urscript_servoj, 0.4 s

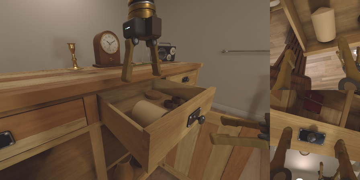R joints 113 56 16 121 -74 34 -25, 443 -219 382, 64 65 -40, -71 70 0, 100. L joints 125 7 56 87 -47 -67 -75, 458 7 533, -6 -5 -100, 71 -70 -1, 100. Torso joints 314. Camera 180 7 587, 94 8 -33, 8 -100 0
servoj([1.9660, 0.9857, 0.2795, 2.1126, -1.2901, 0.5910, -0.4306]) # right
rq_move(1) # right
servoj([2.1798, 0.1284, 0.9776, 1.5176, -0.8157, -1.1694, -1.3105]) # left
rq_move(0) # left
set_torso([0.314])

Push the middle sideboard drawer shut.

servoj([1.8920, 0.8090, 0.3940, 2.0262, -1.1203, 0.6180, -0.4427]) # right
